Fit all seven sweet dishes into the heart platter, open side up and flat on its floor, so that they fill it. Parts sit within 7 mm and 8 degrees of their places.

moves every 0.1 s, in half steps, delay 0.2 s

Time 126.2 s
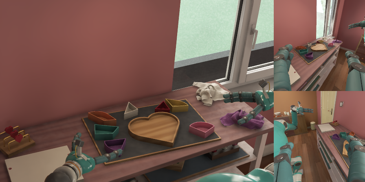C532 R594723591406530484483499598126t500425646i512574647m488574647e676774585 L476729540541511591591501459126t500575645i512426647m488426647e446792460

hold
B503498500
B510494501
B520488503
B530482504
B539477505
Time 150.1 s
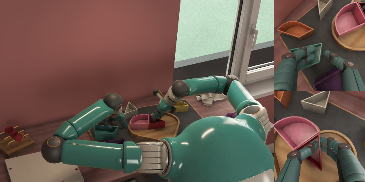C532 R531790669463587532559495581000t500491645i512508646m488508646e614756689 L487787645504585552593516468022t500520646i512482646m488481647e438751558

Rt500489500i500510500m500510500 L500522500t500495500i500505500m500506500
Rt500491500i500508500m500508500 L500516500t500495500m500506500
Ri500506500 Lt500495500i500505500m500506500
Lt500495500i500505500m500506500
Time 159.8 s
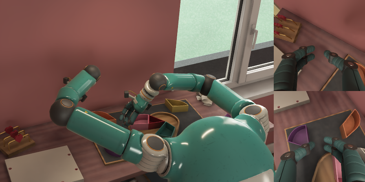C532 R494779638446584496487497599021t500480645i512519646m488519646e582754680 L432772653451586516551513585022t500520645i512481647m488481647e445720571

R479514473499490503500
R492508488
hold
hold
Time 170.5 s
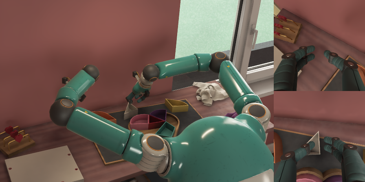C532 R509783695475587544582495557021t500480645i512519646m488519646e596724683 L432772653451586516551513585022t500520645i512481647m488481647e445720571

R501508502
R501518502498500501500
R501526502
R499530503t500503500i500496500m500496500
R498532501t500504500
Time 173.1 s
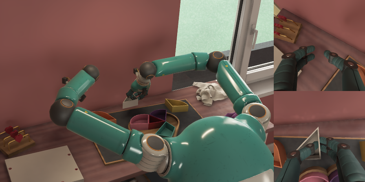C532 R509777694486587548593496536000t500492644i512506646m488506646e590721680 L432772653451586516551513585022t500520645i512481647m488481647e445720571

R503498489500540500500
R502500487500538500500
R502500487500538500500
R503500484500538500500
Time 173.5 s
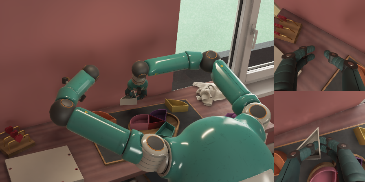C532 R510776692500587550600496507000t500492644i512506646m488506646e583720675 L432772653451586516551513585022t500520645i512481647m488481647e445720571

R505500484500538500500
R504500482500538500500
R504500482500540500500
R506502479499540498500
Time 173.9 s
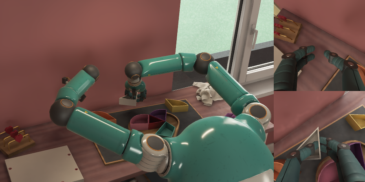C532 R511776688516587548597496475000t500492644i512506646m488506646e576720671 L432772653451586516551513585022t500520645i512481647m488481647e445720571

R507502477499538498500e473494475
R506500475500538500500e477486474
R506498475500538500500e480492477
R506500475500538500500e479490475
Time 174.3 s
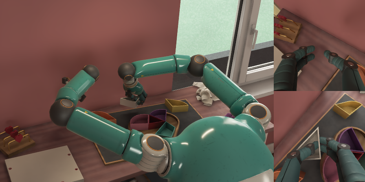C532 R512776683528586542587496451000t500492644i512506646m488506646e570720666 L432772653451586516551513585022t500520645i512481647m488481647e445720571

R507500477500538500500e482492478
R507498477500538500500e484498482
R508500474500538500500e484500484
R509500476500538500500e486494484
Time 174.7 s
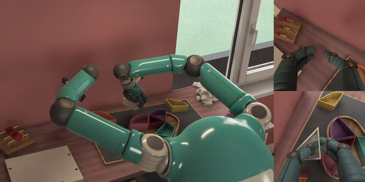C532 R514776678539586532570496428000t500492644i512506646m488506646e566718662 L432772653451586516551513585022t500520645i512481647m488481647e445719571

R509500476500538500500e489496487
R509500476500540500500
R507500477498540501500
R507500477498538501500
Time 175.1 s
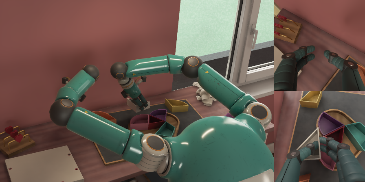C532 R516776672546586520546496411000t500492644i512506646m488506646e563718659 L432772653451586516551513585022t500520645i512481647m488481647e445720571

R509500476500538500500e499496496
R510500473499538498500e500490494
R509498476500538500500e503494501
R509500476500540500500e509498508
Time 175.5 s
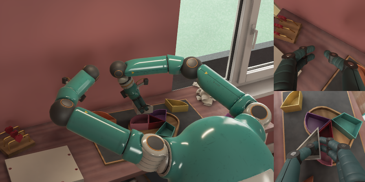C532 R518776666550586506519496402000t500492644i512506646m488506646e563718658 L432772653451586516551513585022t500520645i512481647m488481647e445720571

R510500478500540500500
R509500476500538500500
R509498476500538500500
R510498478500538500500
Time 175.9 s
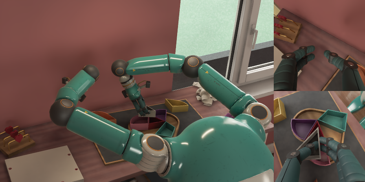C532 R520776661549587491489496401000t500492644i512506646m488506646e565718660 L432772653451586516551513585022t500520645i512481647m488481647e445720571

R510500478500538500500
R508500479500540500500
R508498480498540501500
R507498483498538501500
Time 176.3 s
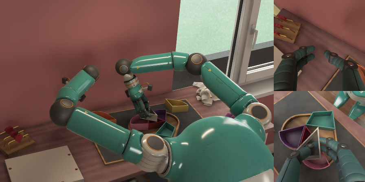C532 R522776656545587478461496408000t500492644i512506646m488506646e570716664 L432772653451586516551513585022t500520645i512481647m488481647e445720571

R508500485500538500500
R508500487500538500500
R506498487500538500500
R505498490500540500500
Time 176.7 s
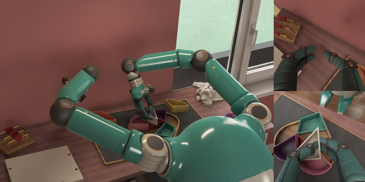C532 R523776652536587465437496423000t500492644i512506646m488506646e576714668 L432772653451586516551513585022t500520645i512481647m488481647e445720571

R505500490500540500500
R506502492500538500500
R506504494500538500500e533484512
R504506494498538501500e533484510
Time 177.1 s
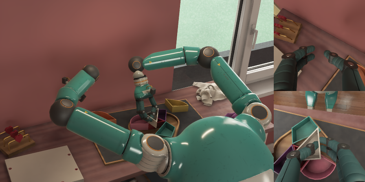C532 R524776650525587457417496445000t500492644i512506646m488506646e583712672 L432772653451586516551513585022t500520645i512481647m488481647e445720571

R503508495498536501500
R503508497500528500500
R502504499500520500500
hold
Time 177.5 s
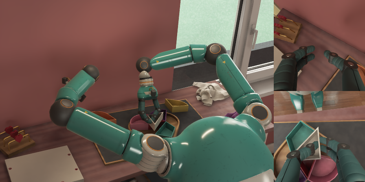C532 R525778648512586451405495468000t500492644i512506646m488506646e590709674 L432772653451586516551513585022t500520645i512481647m488481647e445720571

R500500500
hold
hold
R500510500501502497500
R502518499501502496500
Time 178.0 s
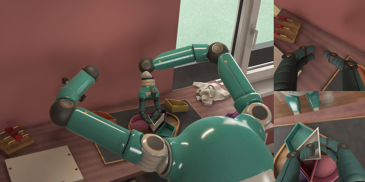C532 R525778648510586451404495472000t500492644i512506646m488506646e591709675 L432772653451586516551513585022t500520645i512481647m488481647e445720571

R502520499
R501518502
R503516503
R506516504
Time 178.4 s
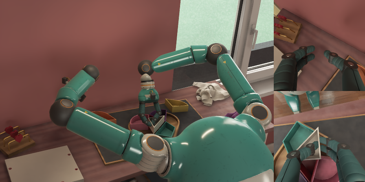C532 R525783648512586451404497473000t500492644i512506646m488506646e590711675 L432772653451586516551513585022t500520645i512481647m488481647e445720571

R506516506
R506516506
R504516505
R501514502
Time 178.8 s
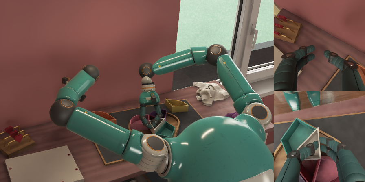C532 R526786649512586451404497473000t500492644i512506646m488506646e590712676 L432772653451586516551513585022t500520645i512481647m488481647e445720571

R499514498
R499512498
R499510498
R500508500
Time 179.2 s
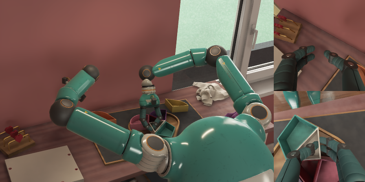C532 R527789649512586451404497473000t500492644i512506646m488506646e590714677 L432772653451586516551513585022t500520645i512481647m488481647e445720571

R500506500
hold
hold
Rt500512494i500490495m500490495
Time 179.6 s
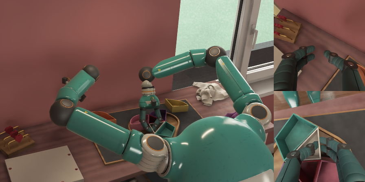C532 R526790649511586451404497473000t500492644i512506646m488506646e590714677 L432772653451586516551513585022t500520645i512481647m488481647e445720571

Rt500500501i500499500m500499500
Rt500499500i500501500m500501500
Rt500498500i500503500m500503500
Rt500498499
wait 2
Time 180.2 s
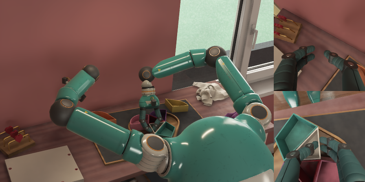C532 R526790649512586451404497473002t500490645i512508646m488509646e590714677 L432772653451586516551513585022t500520645i512481647m488481647e445720571

Ri500502500m500502500
R500494500t500492500i500509500m500509500
R500486500t500492501i500509500
R500472500t500493501 L505500503
R500456500 L515500508
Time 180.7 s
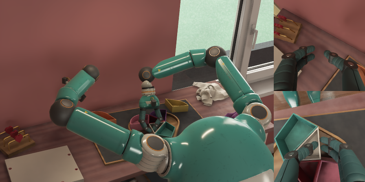C532 R526789649512586451404497473011t500485644i512513646m488513646e590714676 L432772653451586516551513585022t500520645i512481647m488481647e445720571

R501448504503498501500 L530500515
R505452509504494501500t500499500 L546500525
R513466521506486504500 L561502532
R520478535511478507500i500501500 L574506539
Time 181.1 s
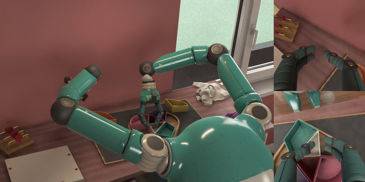C532 R527780650512587452404497472020t500481645i512518646m488518646e592709675 L437772656451586516551512585022t500520645i512481647m488481647e446719576

R530488551514472510500 L580512543
R538494565514470510500 L582518545e532498565
R547498577512470511500 L582522545e536498564
R553500586513470513500 L581526543e540500565
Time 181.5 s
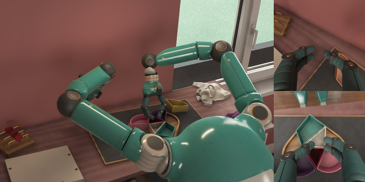C532 R532776659514591461411495455021t500480645i512519646m488518646e597707676 L452774665451586516551513585022t500520645i512481647m488481647e452719589

R555500591511470513500 L576528540
R556500593511468513500 L569526536
R556502593511470513500 L554522529
R556504593511470513500 L533514518
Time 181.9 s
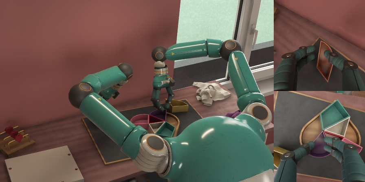C532 R543776678512595472424491436022t500480645i512519646m488518646e610708680 L470780674451586516551513585022t500520645i512481647m488481647e461720603

R555508589509470514500 L518508509
R550514581508470516500e547516510
R542520570508470516500e544516506
R536522558508468516500e540516506 L500498500
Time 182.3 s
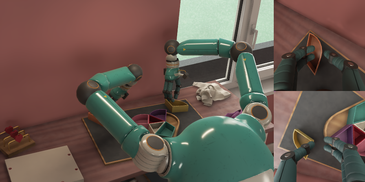C532 R555777698507598480441488420022t500480645i512519646m488518646e621712683 L476782677451586516551513585022t500520645i512481647m488481647e464721607

R526518542504472513500
R515512527503482509500
R507506515502490506500 L500502500
R504502505
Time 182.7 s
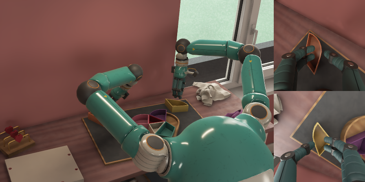C532 R562781709500599485461486409022t500480645i512519646m488518646e628715684 L476782677451586516551512585022t500520645i512481647m488481647e464721607

hold
hold
hold
hold
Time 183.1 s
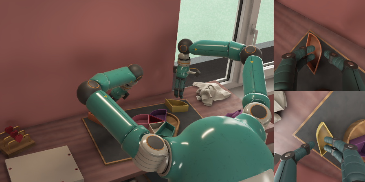C532 R563782710498599485464486408022t500480645i512519646m488518646e629715684 L476782677452586516551513585022t500520645i512481647m488481647e464721607

hold
R497500499
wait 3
L498508501500502500500
L497518503
L497526503503502501500
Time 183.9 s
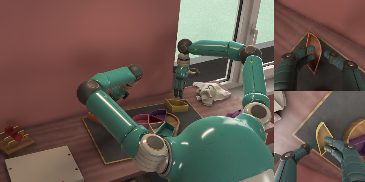C532 R563782710498599485464486408022t500480645i512519646m488518646e629715684 L476782678452586516551512585022t500520645i512481647m488481647e464721607

L499530503t500496500i500504500m500504500
L500530500t500495500i500505500m500505500
L499530498t500495500i500505500
L500524500t500495500i500505500m500505500
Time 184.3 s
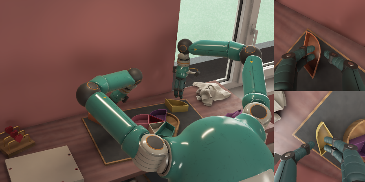C532 R563782710498599485464486408022t500480645i512519646m488518646e629715684 L476789678451585518552512585017t500517645i512483647m488484647e463724607

L500516500t500495500i500505500m500505500
L500508500t500495500i500505500m500505500
Lt500495500i500505500m500505500
Lt500495500i500505500m500505500
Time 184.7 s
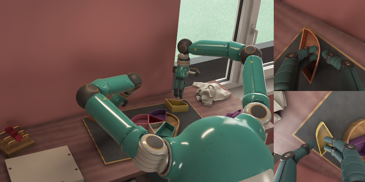C532 R563782710498599485464486408022t500480645i512519646m488518646e629715684 L476793678451585518552512585006t500511645i512489647m488489647e463726608

Lt500499500i500506500m500505500
Lt500495498i500504498m500504498
Lt500485492i500511494m500511494
Lt500476486i500517490m500517491
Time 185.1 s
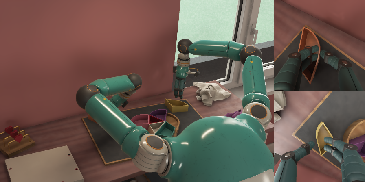C532 R563782710498599485464486408022t500480645i512519646m488518646e629715684 L476793678451585518552512585001t500510646i512492648m488492647e463726608

Lt500474484i500519490m500518490
L502498499t500475485m500519490
L502488499t500476486i500519490
L503476501
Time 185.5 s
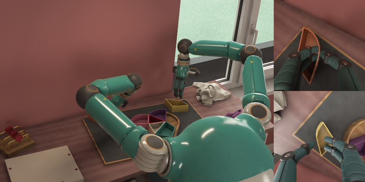C532 R563782710498599485464486408022t500480645i512519646m488518646e629715684 L476793678451585518552512585000t500508645i512493646m488493646e463726608

L506454500500504500500
L514438498498510501500
L530438494498518501500
L546450491500526500500
